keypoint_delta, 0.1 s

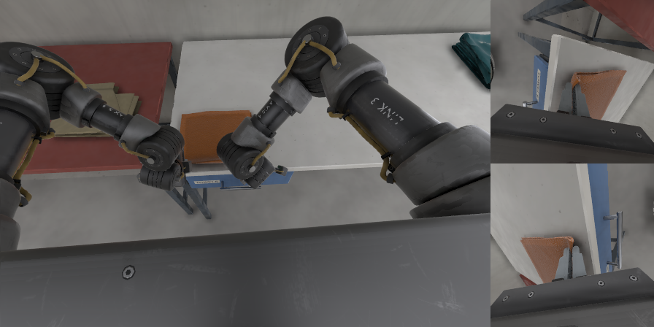R 19 615 341, -3 82 57, 4 57 -82, 4. L -211 615 329, -3 82 58, -4 -58 82, 4. Base. Camera 1442, 0 88 47, 100 0 0

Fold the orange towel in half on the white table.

R500498499499490515501511486 L498498499501490515503511486 B500500500
